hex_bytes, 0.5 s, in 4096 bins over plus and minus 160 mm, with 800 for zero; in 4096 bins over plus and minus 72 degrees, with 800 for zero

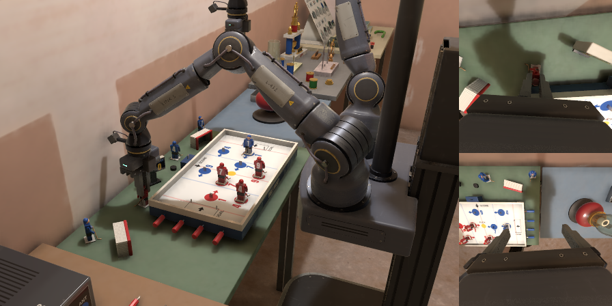R 25 422 1513, 0 100 0, 32 0 95, 110. L -244 693 1069, 0 100 0, 55 0 84, 14. Base. Camera 746, 0 47 88, 100 0 0

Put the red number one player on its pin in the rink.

8008008008008008000007F18086C280080A86CFF5800800800
